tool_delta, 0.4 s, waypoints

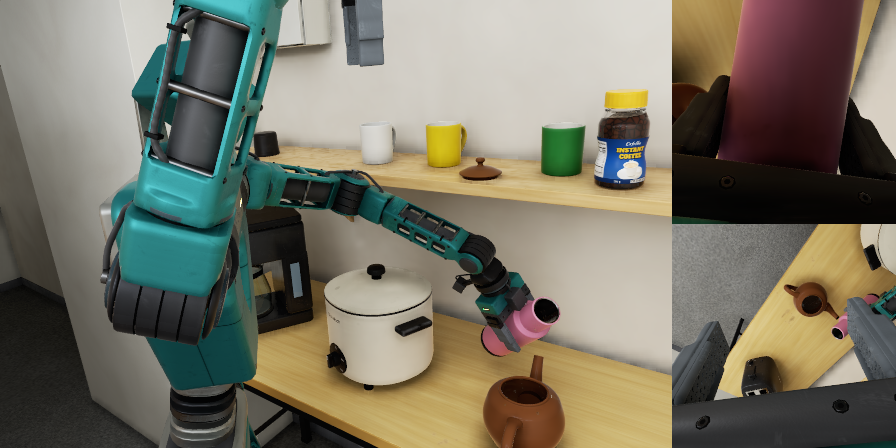R 35 6 694, 0 100 0, -12 0 99, 94. L 342 575 948, 49 87 5, 72 -43 55, 77. Camera 1394, -3 31 95, 100 8 0

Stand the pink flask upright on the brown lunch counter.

R500500500 L489539513488481454490
